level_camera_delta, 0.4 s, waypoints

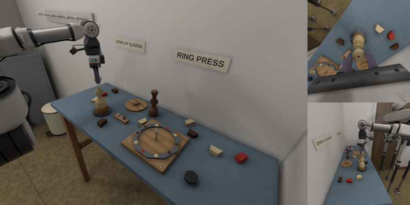R -271 294 694, -1 100 1, -36 -1 93, 37. Base. Camera 498, 2 52 85, 100 -5 0

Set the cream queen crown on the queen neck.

R497506498500500500463 B500500500
